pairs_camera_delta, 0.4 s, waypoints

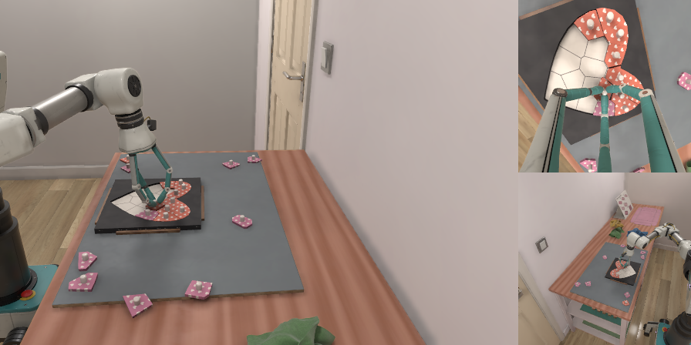R -260 70 1017, 14 88 45, 72 22 -66, 7, tips 0 -10 198, 8 5 199, -9 5 199. Base. Camera 535, 4 -91 -42

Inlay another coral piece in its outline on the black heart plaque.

position x=+4 y=+4 z=-1 rotation rx=+0.1 ry=-0.5 rz=+0.5 grip=-7 thumb thumb_x=+0 thumb_y=+8 thumb_z=-3 index index_x=-12 index_y=-5 index_z=-5 middle middle_x=+12 middle_y=-7 middle_z=-5 | base forward=+0 left=+0 turn_left=+0.0
